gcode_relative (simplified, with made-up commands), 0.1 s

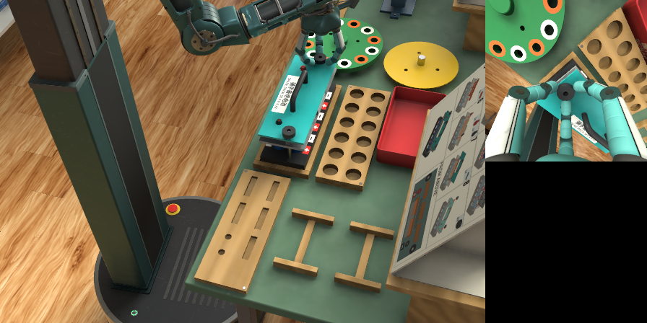R 394 211 120, 0 -1 -100, 20 -98 1, 31, tips 0 -24 152, 20 12 152, -21 12 151. Base. Camera 563 -1014 1114, -21 64 -74, 97 22 -8

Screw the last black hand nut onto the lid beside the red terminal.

G91 G1 X0.0 Y0.0 Z0.0 A0.4 B0.2 C7.2 S25.7
M100 (thumb) 0.0 1.8 0.0
M100 (index) -1.6 -0.8 0.1
M100 (middle) 2.0 -1.0 0.0
